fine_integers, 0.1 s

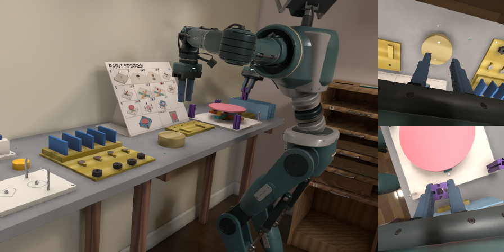R 355 -254 152, 6 47 -88, 99 -11 1, 23. L 280 382 179, 0 0 -100, -1 100 0, 34. Base. Camera -394 1340 389, 54 -80 -25, -81 -58 10
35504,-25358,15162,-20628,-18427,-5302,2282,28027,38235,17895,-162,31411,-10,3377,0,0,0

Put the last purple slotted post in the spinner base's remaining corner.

32982,-24512,15286,-19527,-19328,-4967,1189,28024,38226,17902,-161,31409,-7,3377,-1,14,0
